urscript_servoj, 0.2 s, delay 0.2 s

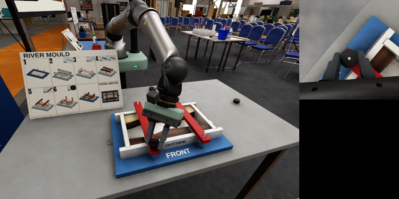R joints -15 68 -13 50 -14 48 65, 803 49 95, 32 -32 -89, -71 -71 0, 31. Torso joints 583. Base. Camera 1080 -55 437, -81 24 -53, 27 96 3
servoj([-0.2649, 1.1815, -0.2246, 0.8774, -0.2474, 0.8408, 1.1354])
rq_move(184)
set_torso([0.583])
set_base([0.000, 0.000, 0.0000])

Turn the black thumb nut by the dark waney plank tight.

servoj([0.0418, 1.0572, 0.2074, 1.1415, -0.3622, 0.5050, 0.2579])
rq_move(133)
set_base([0.000, 0.000, 0.0001])
